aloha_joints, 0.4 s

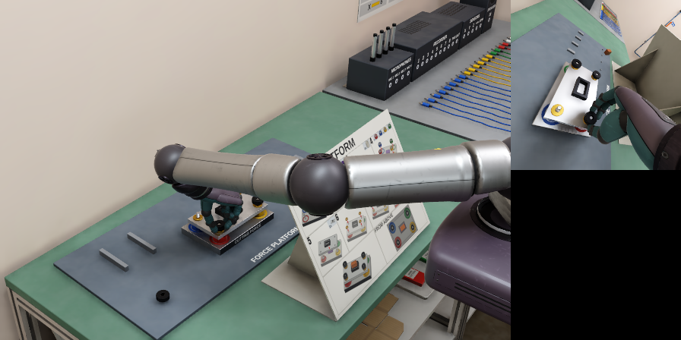R joints -46 91 -70 47 41 88 112, 624 142 71, -1 -1 -100, -27 -96 1, 18, tips 13 28 124, 24 65 126, 6 57 123, -10 43 56, -22 41 51. Torso joints 779. Base. Camera -165 1018 951, 53 -66 -53, -78 -62 1
[-0.805, 1.586, -1.224, 0.826, 0.717, 1.531, 1.950, 0.19, 0.013, 0.028, 0.124, 0.024, 0.065, 0.126, 0.006, 0.057, 0.123, -0.010, 0.043, 0.056, -0.022, 0.041, 0.051, 0.779, 0.000, 0.000, 0.000]

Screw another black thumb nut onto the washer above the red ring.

[-0.803, 1.585, -1.224, 0.827, 0.717, 1.519, 1.943, 0.45, 0.016, 0.017, 0.124, 0.024, 0.074, 0.126, 0.006, 0.077, 0.125, -0.010, 0.041, 0.062, -0.021, 0.039, 0.056, 0.779, 0.000, 0.000, 0.000]
